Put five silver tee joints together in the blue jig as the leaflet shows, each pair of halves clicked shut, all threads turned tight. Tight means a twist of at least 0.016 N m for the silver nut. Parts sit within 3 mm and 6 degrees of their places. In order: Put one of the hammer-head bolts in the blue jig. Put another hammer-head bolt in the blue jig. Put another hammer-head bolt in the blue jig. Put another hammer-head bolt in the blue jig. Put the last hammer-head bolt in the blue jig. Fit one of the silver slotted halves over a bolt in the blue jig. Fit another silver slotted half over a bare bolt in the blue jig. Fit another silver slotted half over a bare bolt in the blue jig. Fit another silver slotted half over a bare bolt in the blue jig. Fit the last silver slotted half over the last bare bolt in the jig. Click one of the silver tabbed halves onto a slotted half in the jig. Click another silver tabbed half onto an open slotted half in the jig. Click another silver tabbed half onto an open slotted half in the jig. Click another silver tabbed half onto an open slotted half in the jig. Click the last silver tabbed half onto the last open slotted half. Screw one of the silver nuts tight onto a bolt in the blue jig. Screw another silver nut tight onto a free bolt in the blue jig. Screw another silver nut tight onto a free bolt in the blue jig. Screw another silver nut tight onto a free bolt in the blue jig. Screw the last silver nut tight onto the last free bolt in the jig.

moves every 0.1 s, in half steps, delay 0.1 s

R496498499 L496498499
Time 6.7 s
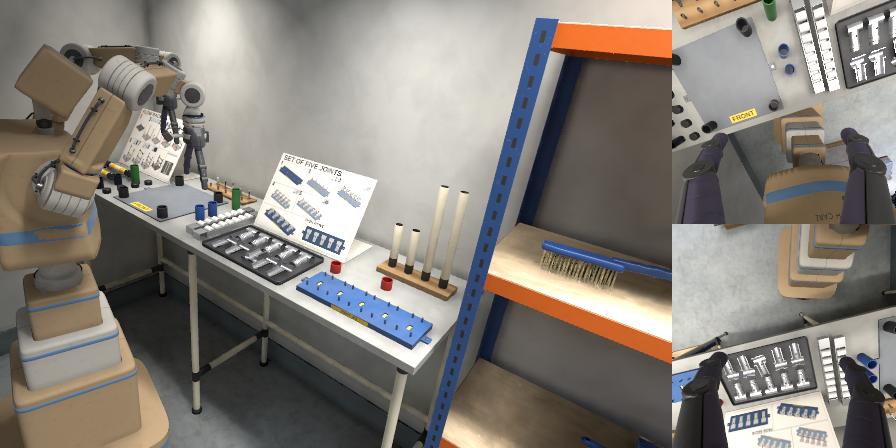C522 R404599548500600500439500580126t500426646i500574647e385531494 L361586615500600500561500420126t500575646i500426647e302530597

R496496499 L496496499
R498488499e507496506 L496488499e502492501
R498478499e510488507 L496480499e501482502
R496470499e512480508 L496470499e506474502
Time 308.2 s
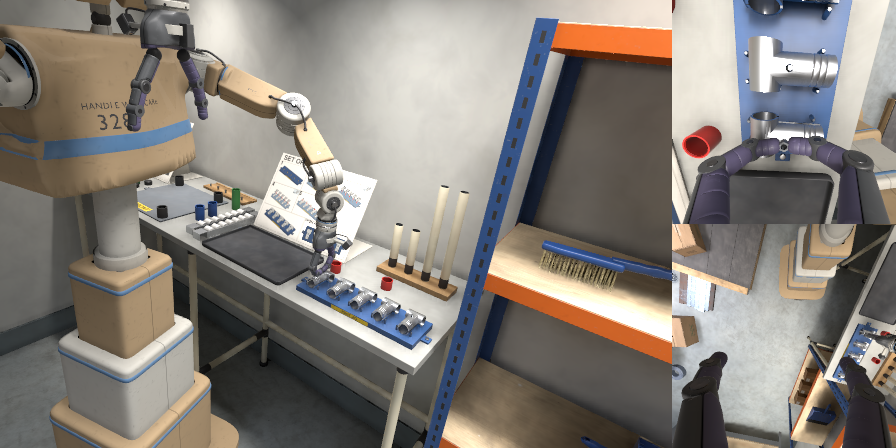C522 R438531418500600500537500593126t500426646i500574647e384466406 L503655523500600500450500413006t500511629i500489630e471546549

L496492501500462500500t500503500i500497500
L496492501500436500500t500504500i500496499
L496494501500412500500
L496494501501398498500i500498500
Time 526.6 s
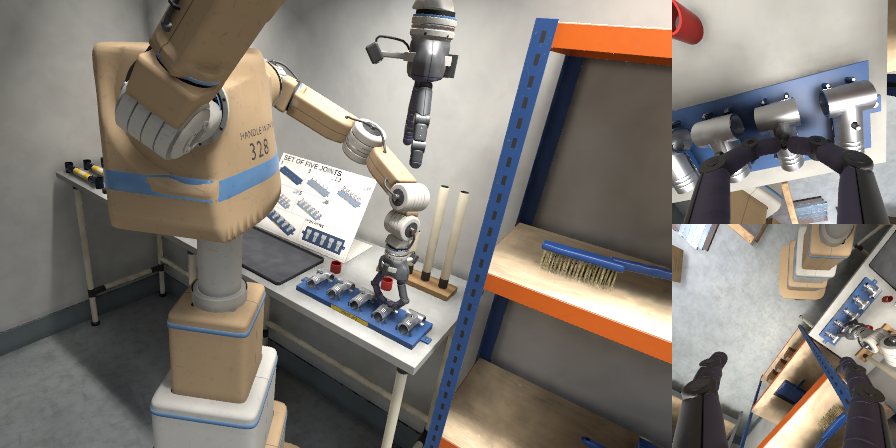C522 R531531409500600500507500600126t500426646i500574647e483466381 L549655490500600500551500414005t500511630i500489630e521553524

L498496501498612499500
L498496501500610500500
L498496501500612500500e506472479
L498496501498602499500
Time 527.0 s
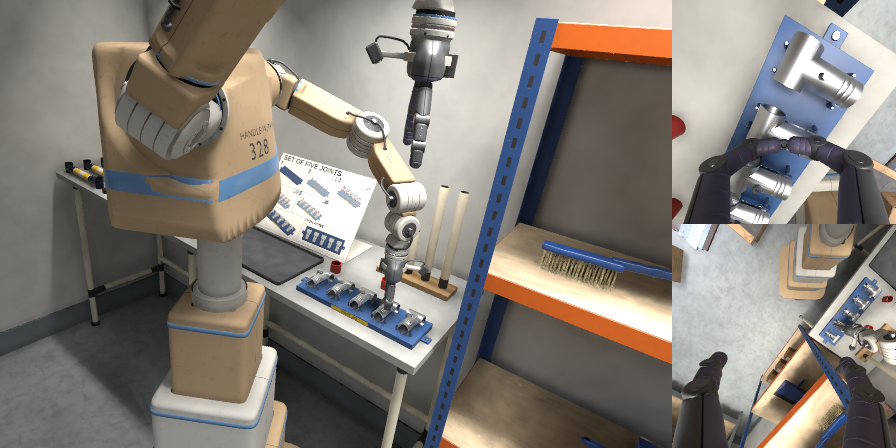C522 R531531409500600500507500600126t500426646i500574647e483466381 L549655490500600500469500405005t500511630i500489630e523548521

L498496501498566499500
hold
L498496501500502500500
hold
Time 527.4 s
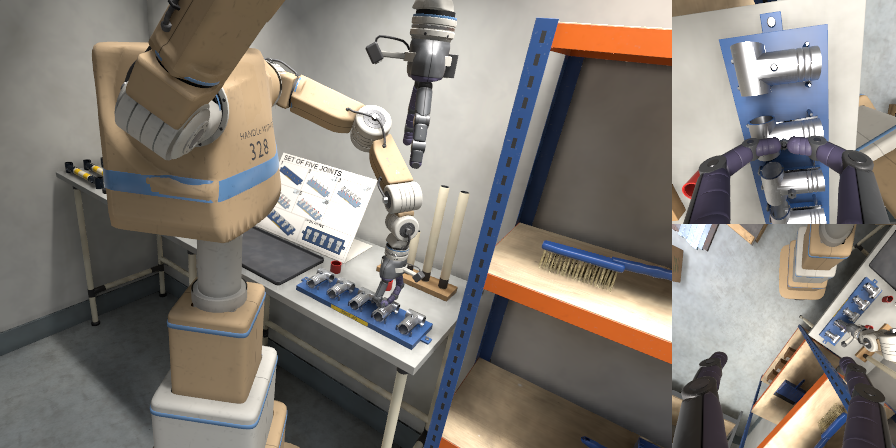C522 R531531409500600500507500600126t500426646i500574647e483466381 L549655490500600500435500424005t500511630i500489630e523546520

hold
L496496501500496500500t500497498i500505497
L496496501500486500500t500499500i500501500
L498496501500462500500t500502500i500499500
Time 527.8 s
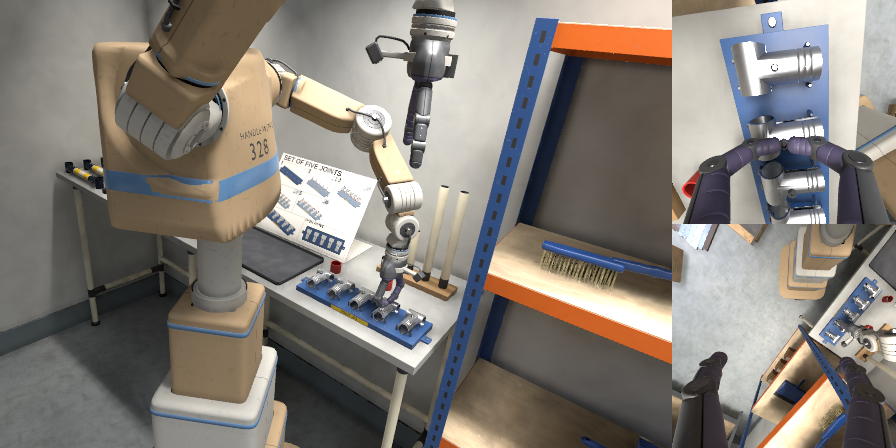C522 R531531409500600500507500600126t500426646i500574647e483466381 L549655490500600500437500422006t500511630i500489630e523546521

L498494501500436500500t500504500i500496500
L498494501500412500500t500505500i500496499
L498494501501396498500
L496496501500388500500i500497500
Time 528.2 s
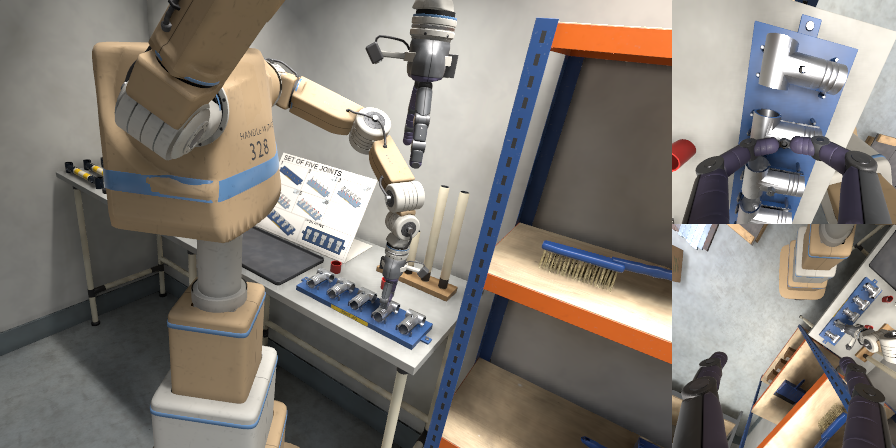C522 R531531409500600500507500600126t500426646i500574647e483466381 L549654490500600500485500401014t500516630i500486630e523549523

L495496503500390500500
L496496501502388501500
L498498501502388501500
L498498501500388500500
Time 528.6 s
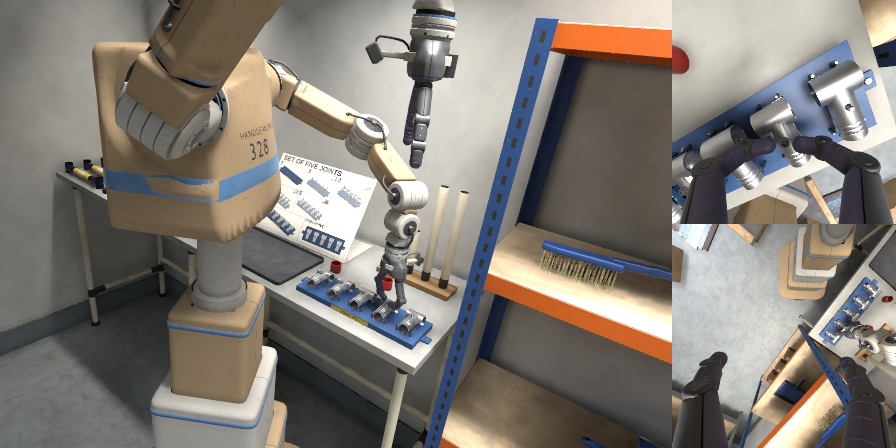C522 R531531409500600500507500600126t500426646i500574647e483466381 L549654490500600500563500422017t500517630i500484630e521554525

L496498501500388500500
L496496501500390500500
L496496501502388501500
L498498501502390501500
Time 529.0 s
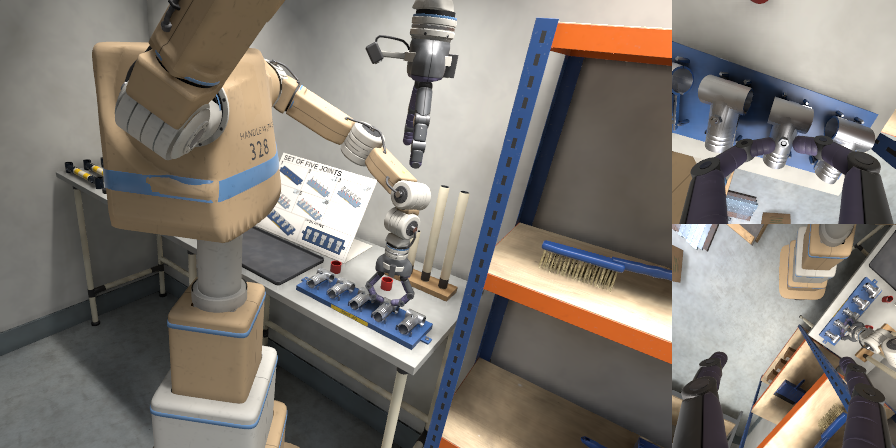C522 R531531409500600500507500600126t500426646i500574647e483466381 L549654490500600499600500495017t500517630i500483630e519558526

L496498501501390498500
L496496501501390498500
L496496501500388500500
L496498501500390500500
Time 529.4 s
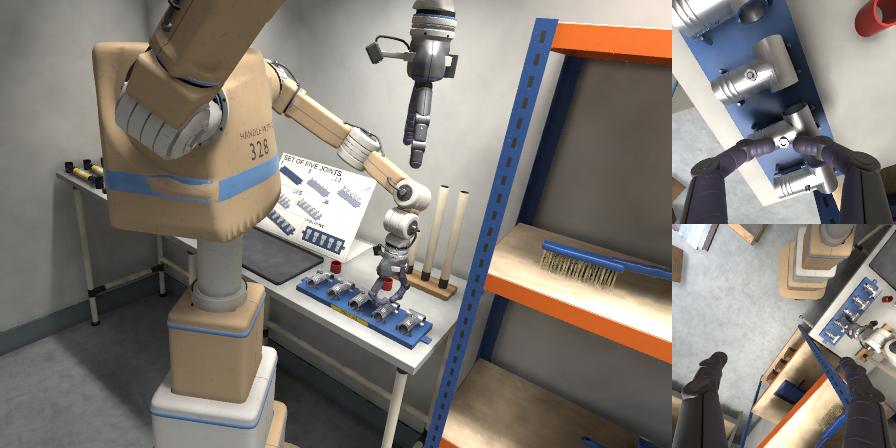C522 R531531409500600500507500600126t500426646i500574647e483466381 L549654490500600500571500571017t500517630i500483630e517562527

L498498499500388500500
L498496499500390500500
L496498501500390500500
L496498501500388500500
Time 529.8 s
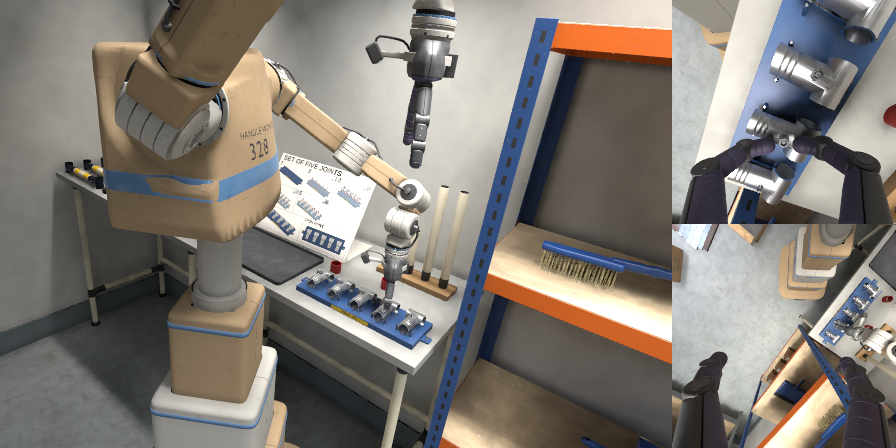C522 R531531409500600500507500600126t500426646i500574647e483466381 L549654490500600500495500600017t500517630i500483630e515566527

L496498501500390500500
L498498499500390500500
L498498499500388500500
L496500501502390501500
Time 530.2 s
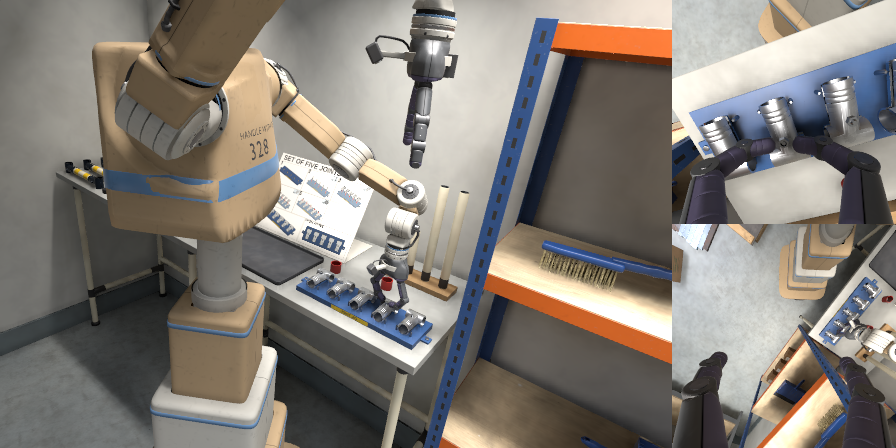C522 R531531409500600500507500600126t500426646i500574647e483466381 L549654490500600500423500564017t500517630i500483630e513569527

L496500501502394499500
L498500501501434498500
hold
hold
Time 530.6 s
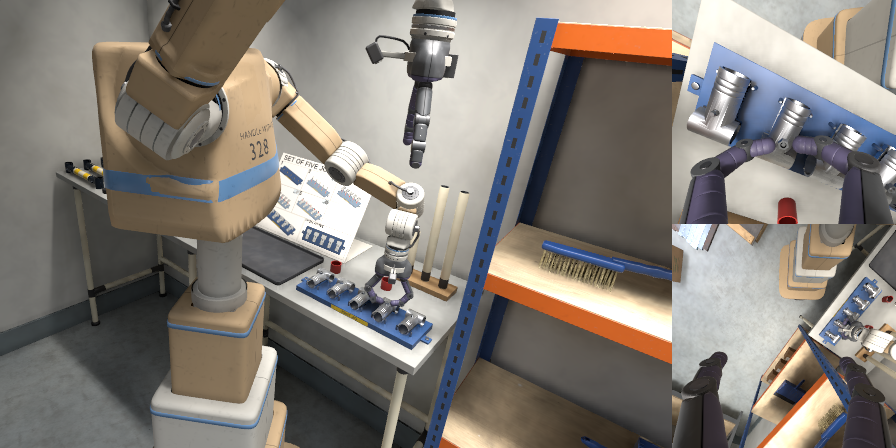C522 R531531409500600500507500600126t500426646i500574647e483466381 L549655490500600500400500508017t500517630i500483630e511571526

hold
Lt500494500i500505500
hold
Li500505500
L496496501500502500500t500497500i500505500
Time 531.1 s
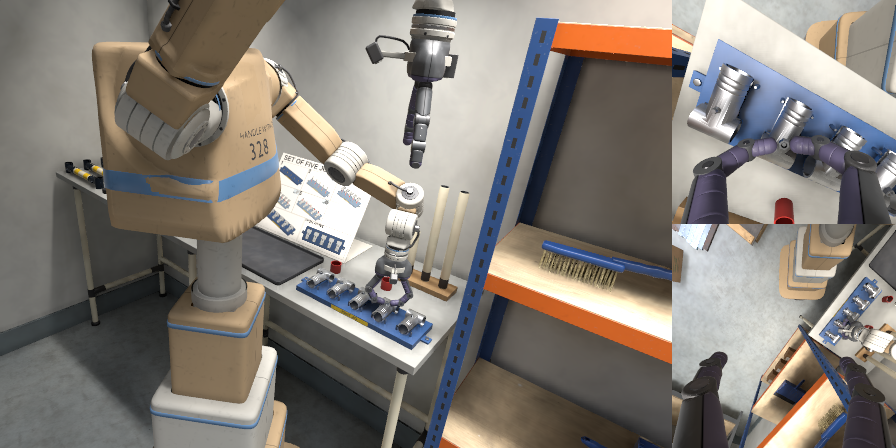C522 R531531409500600500507500600126t500426646i500574647e483466381 L549655490500600500400500508009t500512630i500487631e511571526

L498496501500512500500t500501499i500501499
L498496501500524500500t500499498i500504497
L498496501500542500500t500498498i500505497
L496496501500562500500t500496498
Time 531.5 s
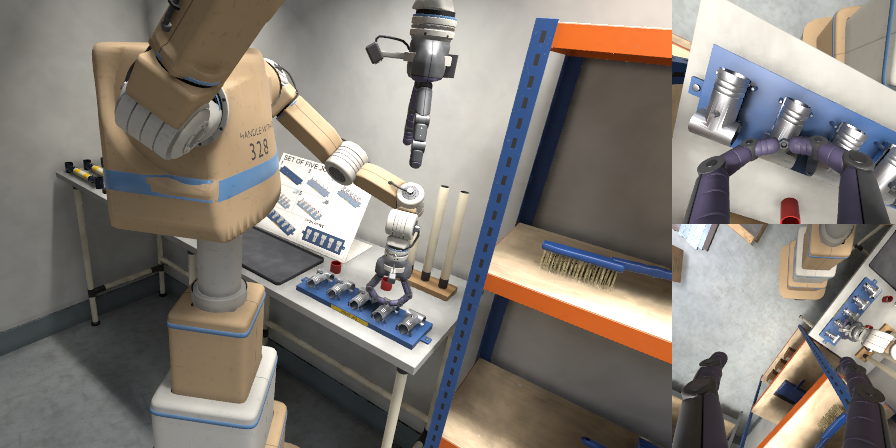C522 R531531409500600500507500600126t500426646i500574647e483466381 L549655490500600500402500521007t500512630i500489630e512570526

L496496501500584500500
L498496501500600500500
L498496501498606499500i500505498
L498496501498610499500
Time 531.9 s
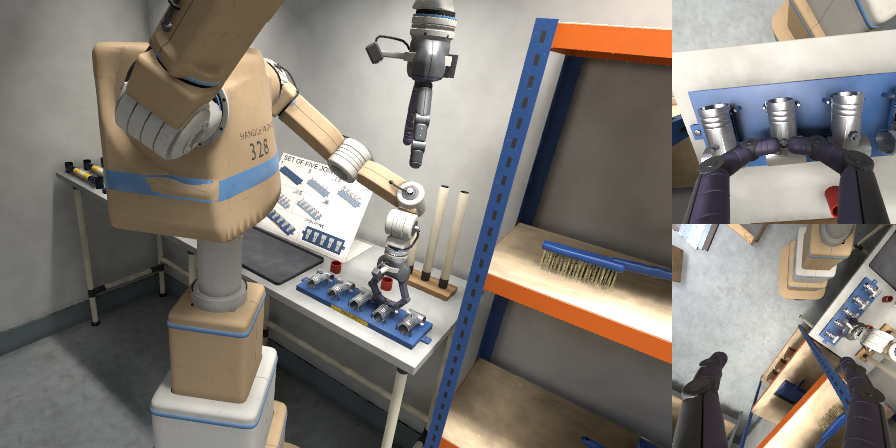C522 R531531409500600500507500600126t500426646i500574647e483466381 L549655490500600500435500576006t500512629i500489630e513568527

L496496501500612500500
L496496501500610500500
L498496501500612500500
L498496501500610500500
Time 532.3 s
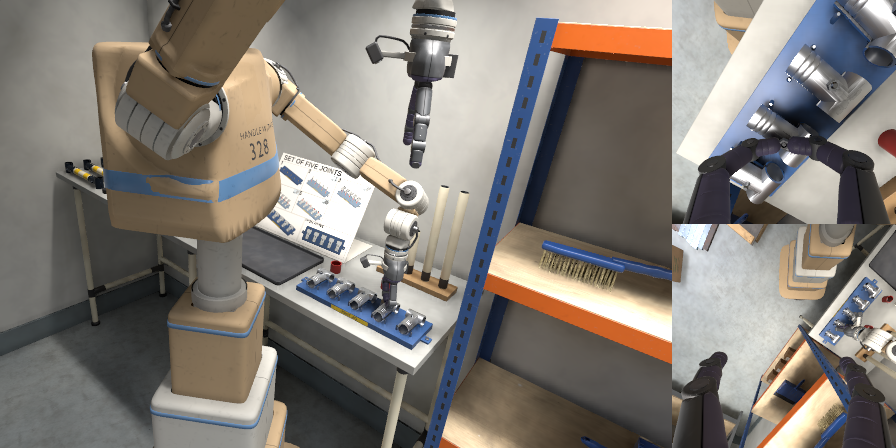C522 R531531409500600500507500600126t500426646i500574647e483466381 L549655490500600500513500599006t500512629i500489630e516565527

L496496501500610500500
L498496501500608500500
L498496501500610500500
L498496501500612500500e513474491
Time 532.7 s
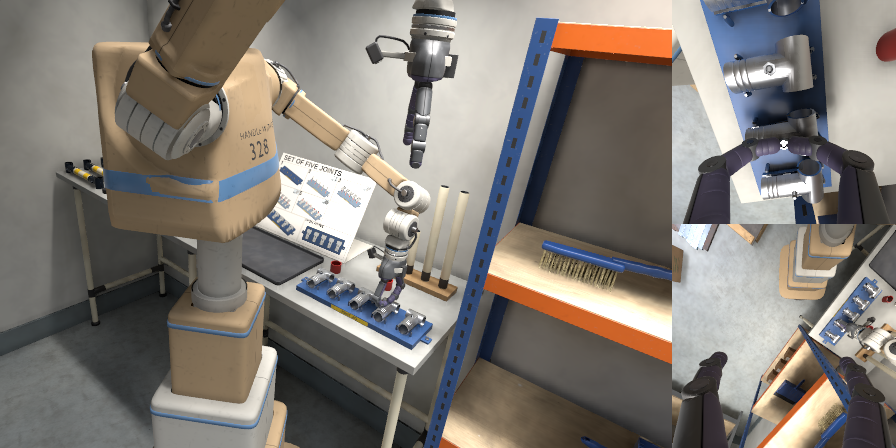C522 R531531409500600500507500600126t500426646i500574647e483466381 L549655490500600500582500557006t500512629i500489630e518561526

L498496501500610500500
L497496503500610500500
L498496501500610500500
L496496501500612500500
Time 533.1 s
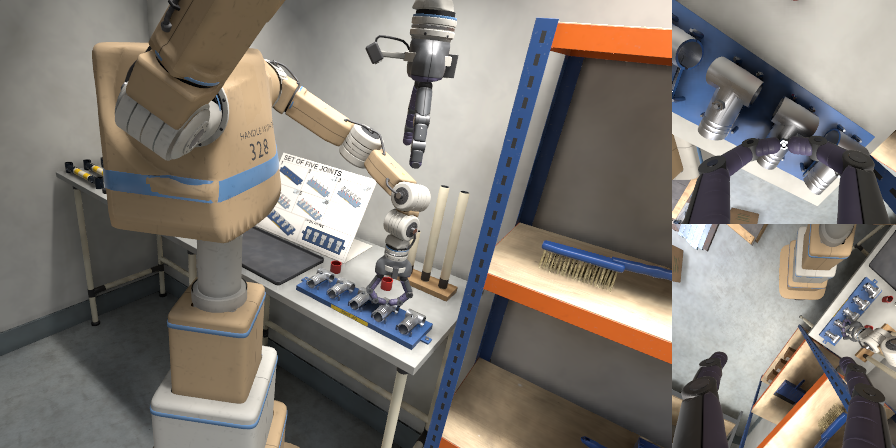C522 R531531409500600500507500600126t500426646i500574647e483466381 L549655490500600500598500479006t500512629i500489630e520556525

L498496501500612500500
L498496501500610500500
L498496501498612499500
L498494501498612499500
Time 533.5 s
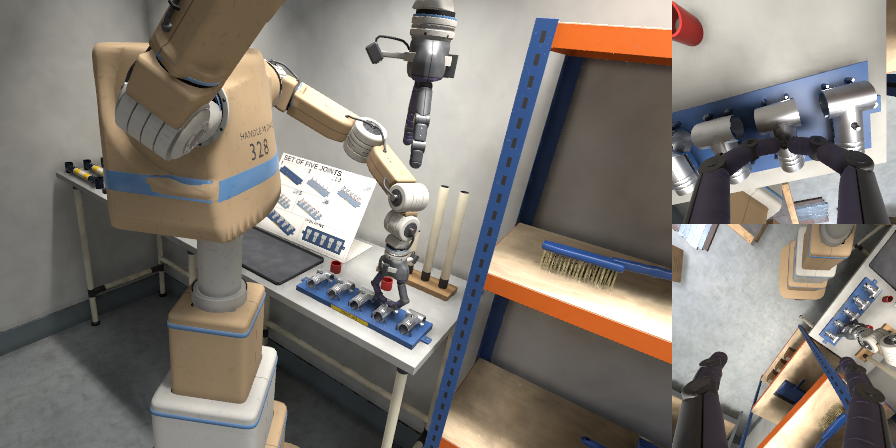C522 R531531409500600500507500600126t500426646i500574647e483466381 L549655490500600500550500413006t500512629i500489630e522552524

L498496501500612500500
L496496501500612500500
L498496501500612500500
L498496501500604500500
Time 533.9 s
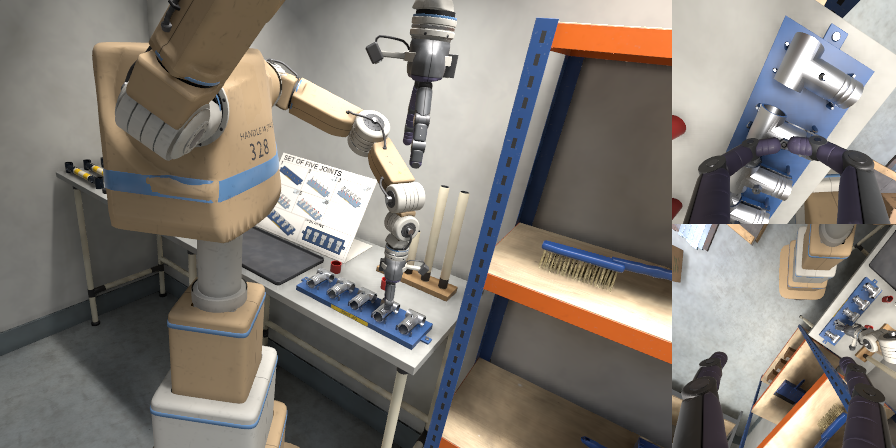C522 R531531409500600500507500600126t500426646i500574647e483466381 L549655490500600500469500405006t500512629i500489630e523547522

L498496501500562500500
L498496501500524500500
hold
hold
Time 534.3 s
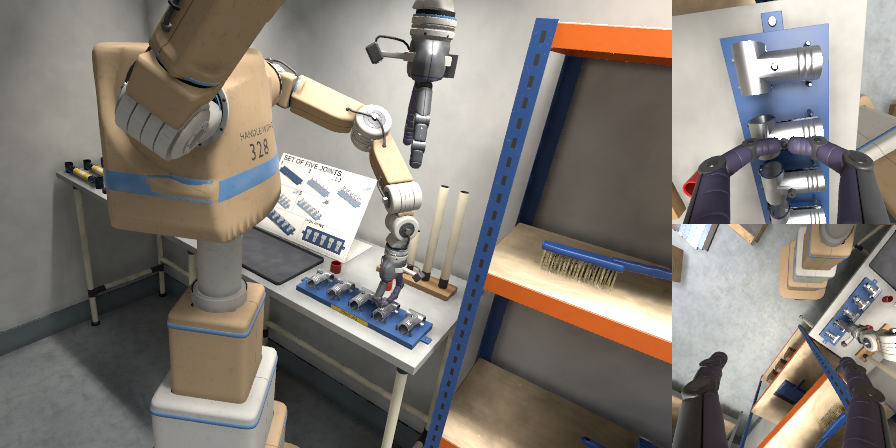C522 R531531409500600500507500600126t500426646i500574647e483466381 L549655490500600500435500424006t500512629i500489630e523545520

L498496501500494500500t500498499i500504498
L498496501500486500500t500499500i500501500
L498496501500462500500t500501500i500499500
L496494501500436500500t500503500i500497500
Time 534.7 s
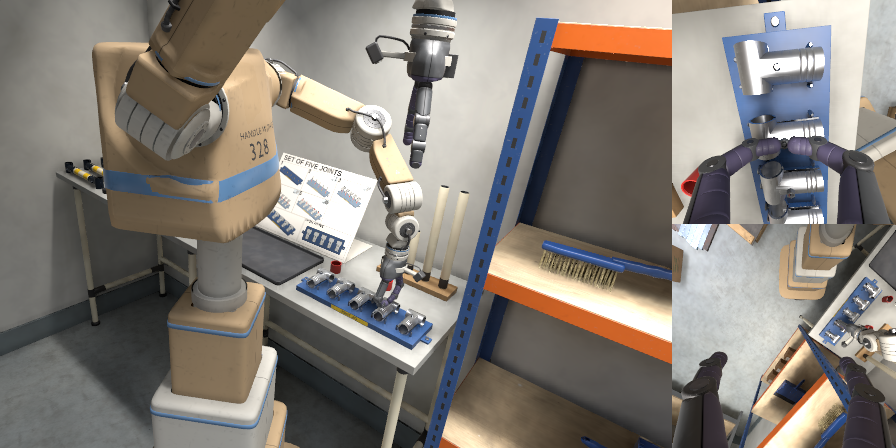C522 R531531409500600500507500600126t500426646i500574647e483466381 L549655490500600500441500419007t500512630i500489631e523546521

L496494501500410500500t500505500i500496499
L498494501500396500500
L498496501500390500500t500502500i500497500
L498496501500388500500
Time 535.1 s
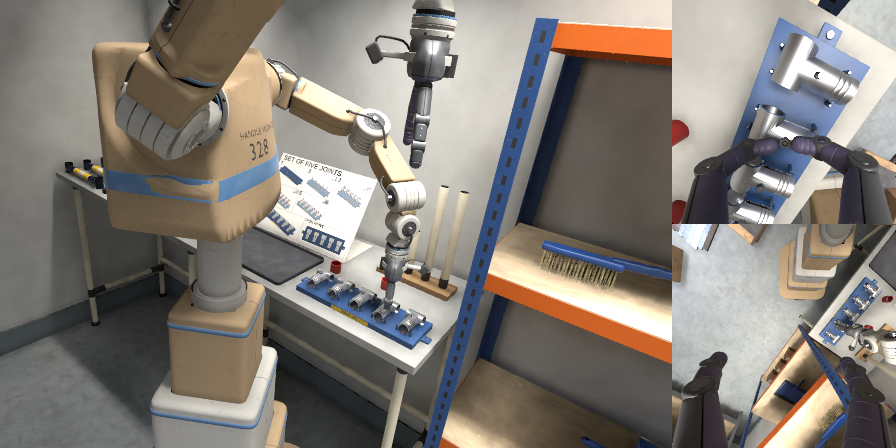C522 R531531409500600500507500600126t500426646i500574647e483466381 L549654490500600500505500400015t500517630i500485630e522550524

L495498503500390500500
L496498501500388500500
L496496501502386501500
L496496501502390501500
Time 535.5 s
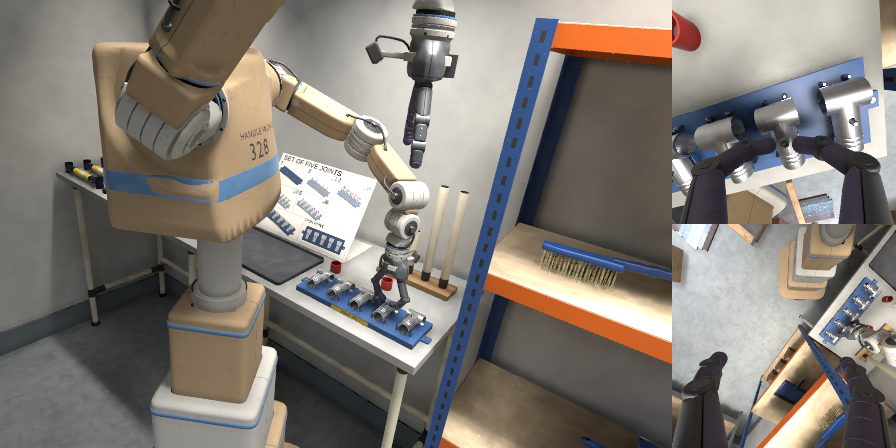C522 R531531409500600500507500600126t500426646i500574647e483466381 L549654490500600499578500438016t500517630i500484630e521555526

L496498501500390500500
L496498501501388498500
L498498501502388501500
L498496501500390500500
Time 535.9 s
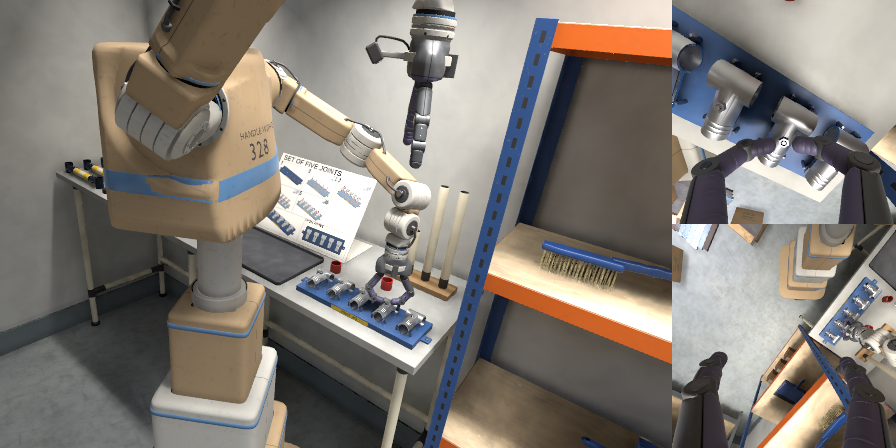C522 R531531409500600500507500600126t500426646i500574647e483466381 L549654490500600500599500516016t500517630i500484630e519559526

L496496501500388500500
L496498501500390500500
L496498501500390500500
L498496501502388501500
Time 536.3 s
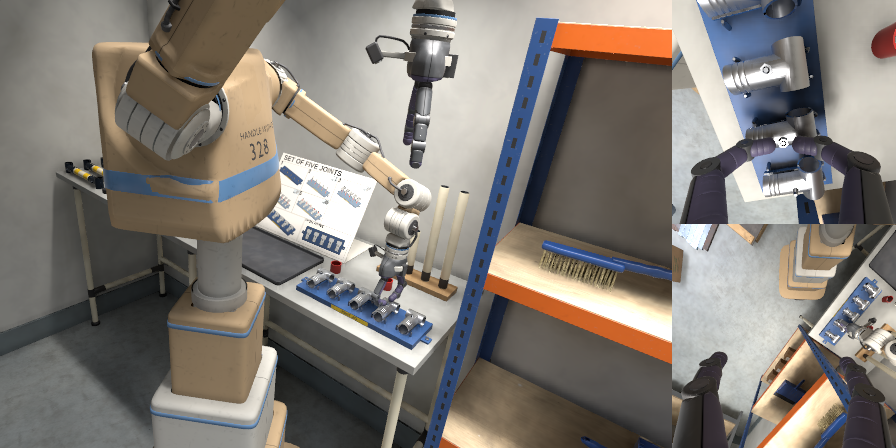C522 R531531409500600500507500600126t500426646i500574647e483466381 L549654490500600500554500584016t500517630i500484630e517563527

L498496501502390501500
L496498499500390500500
L496498499500388500500
L496498501500390500500
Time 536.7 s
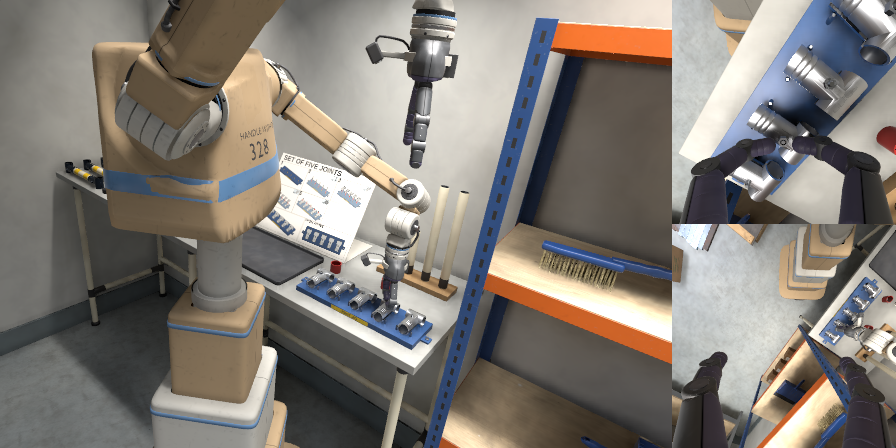C522 R531531409500600500507500600126t500426646i500574647e483466381 L549654490500600500474500596016t500517630i500484630e515566527

L498498501501390498500
L498498501501390498500
L496500499500388500500
L496500499500396500500
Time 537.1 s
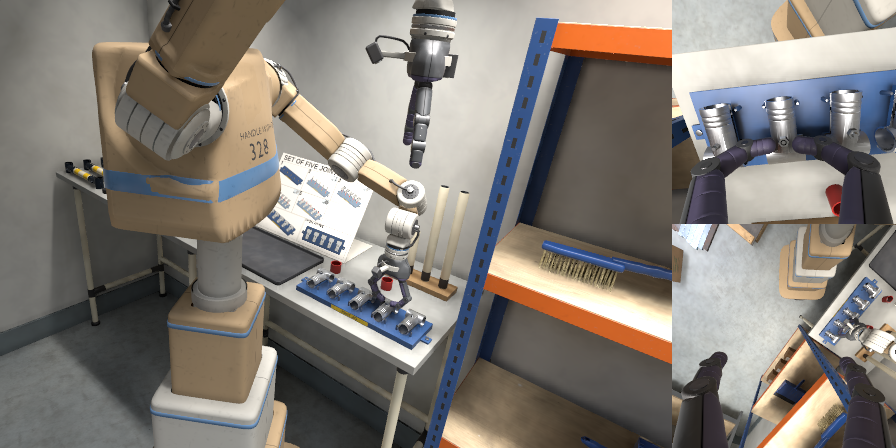C522 R531531409500600500507500600126t500426646i500574647e483466381 L549654490500600500411500546016t500517630i500484630e512570527

L498500501500436500500
L498498501501476498500
hold
hold
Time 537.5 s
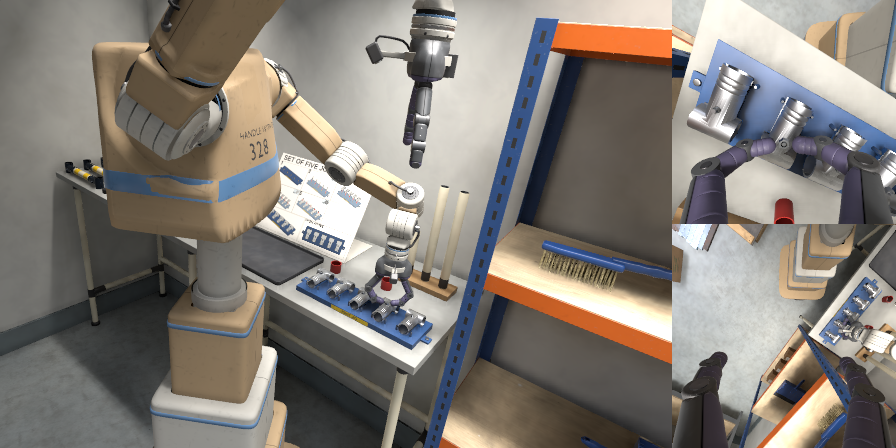C522 R531531409500600500507500600126t500426646i500574647e483466381 L549655490500600500400500508016t500517630i500484630e511571527

Lt500494500i500505500
hold
L498496499
L498496499500504500500t500496500i500505500
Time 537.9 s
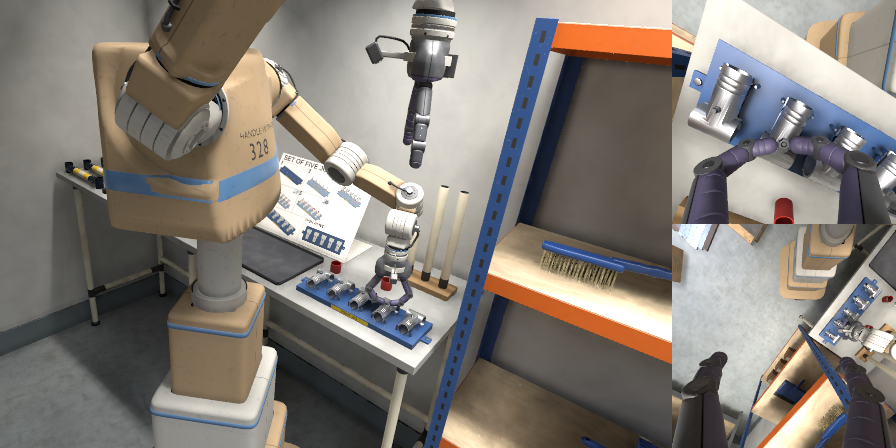C522 R531531409500600500507500600126t500426646i500574647e483466381 L549655490500600500400500508008t500512630i500487630e511571527

L498496501500512500500t500500499i500502499
L498498501500524500500t500499498i500505497
L496498501500542500500
L496496501500560500500t500496498i500506497
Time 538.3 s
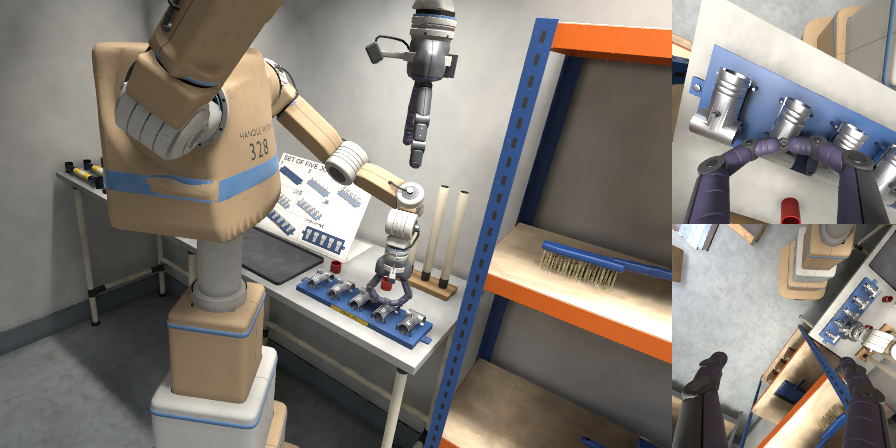C522 R531531409500600500507500600126t500426646i500574647e483466381 L549655490500600500402500521007t500512630i500489630e512570526

L498496501500584500500i500505498
L498496501500602500500
L496496501500608500500
L498496501500612500500
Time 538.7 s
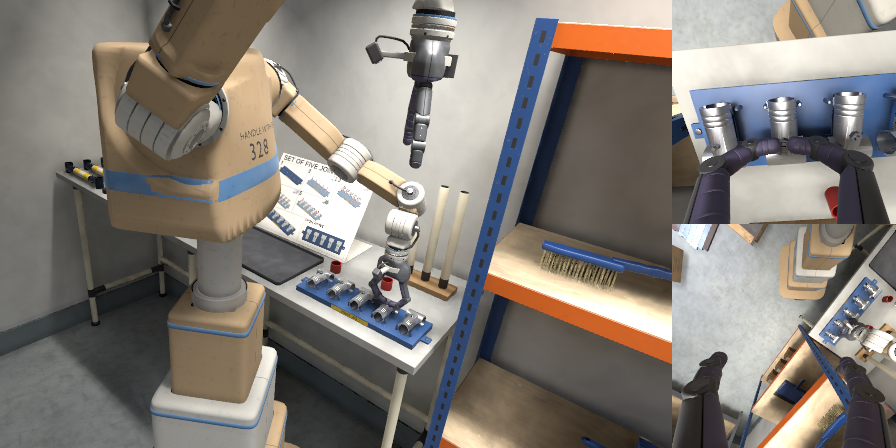C522 R531531409500600500507500600126t500426646i500574647e483466381 L549655490500600500435500576006t500511629i500489630e514568527

L498496501499612502500
L498496501499610502500
L496496501498610499500
L496496501498612499500e512478495
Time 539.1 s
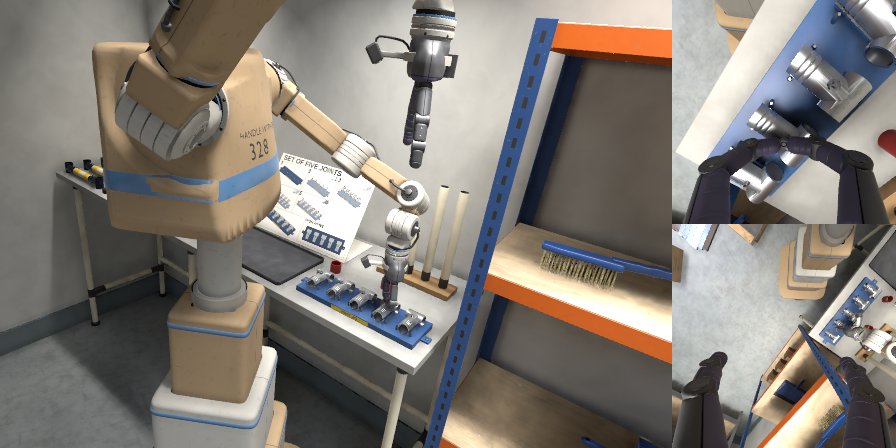C522 R531531409500600500507500600126t500426646i500574647e483466381 L549655490500600500513500599006t500511629i500489630e516564527

L498496501500610500500
L498496501500612500500
L496496501500612500500
L498496501500610500500
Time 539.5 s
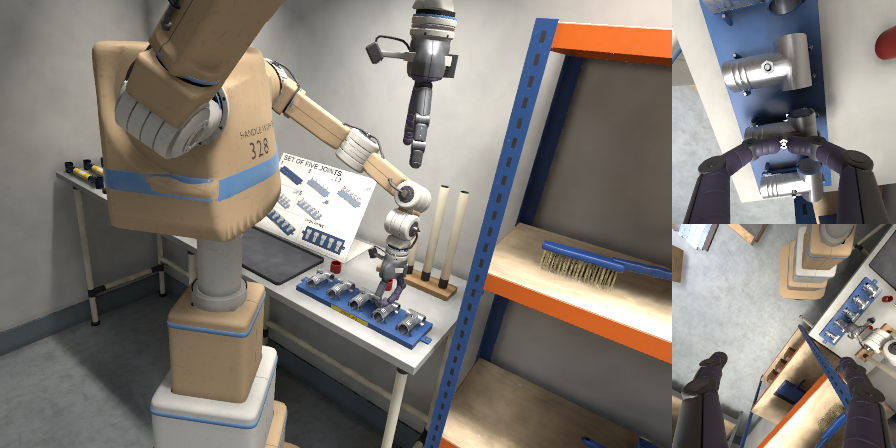C522 R531531409500600500507500600126t500426646i500574647e483466381 L549655490500600500582500557005t500511629i500489630e518560526

L498496501500612500500
L498496501498612499500
L498496501498610499500
L497496503500608500500
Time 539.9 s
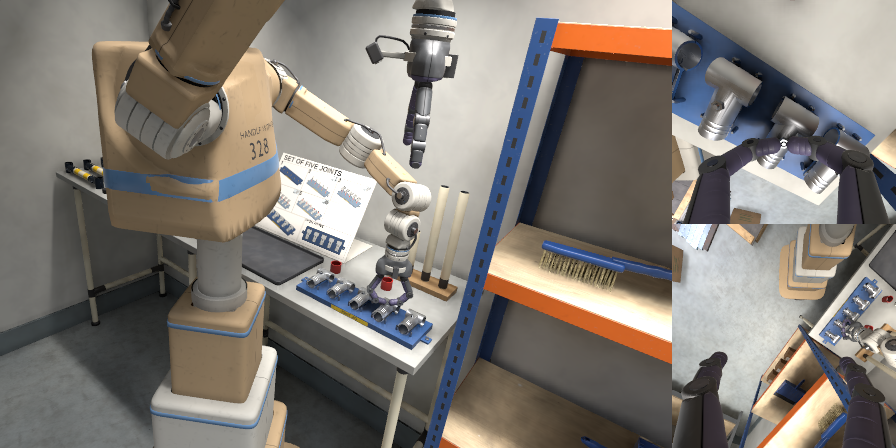C522 R531531409500600500507500600126t500426646i500574647e483466381 L549655490500600500597500477005t500511629i500489630e520556525

L498496501500608500500
L496498501500608500500
L498496501498612499500
L498496501498612499500
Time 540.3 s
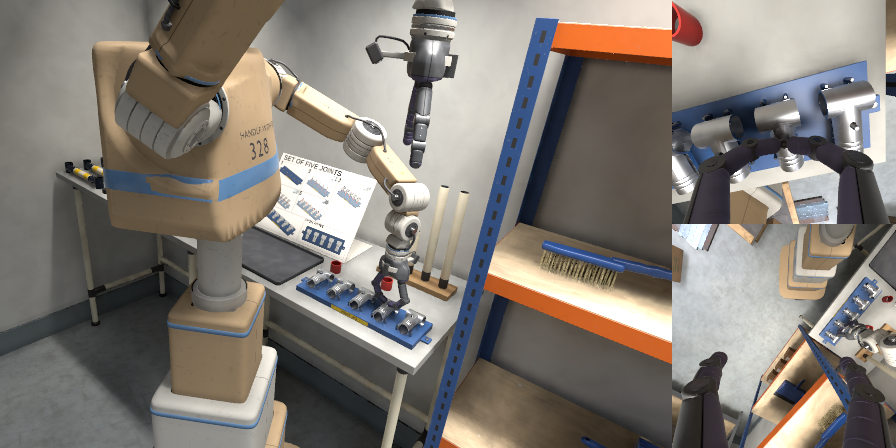C522 R531531409500600500507500600126t500426646i500574647e483466381 L549655490500600500549500413005t500511629i500489630e521552524

L498496501500610500500
L498496501500612500500
L498496501500610500500
L498498501498604499500
